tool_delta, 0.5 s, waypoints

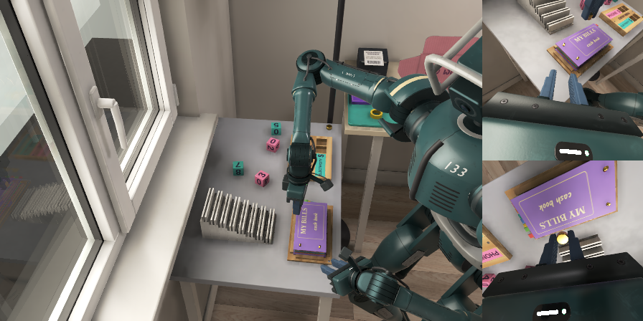R 116 1081 962, 0 100 0, -28 0 -96, 21. L 186 1091 755, -43 57 70, 85 0 52, 25. Base. Camera 1161, -3 68 74, 100 5 0

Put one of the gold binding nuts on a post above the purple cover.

R522577505500500384489 L499500500 B500500500
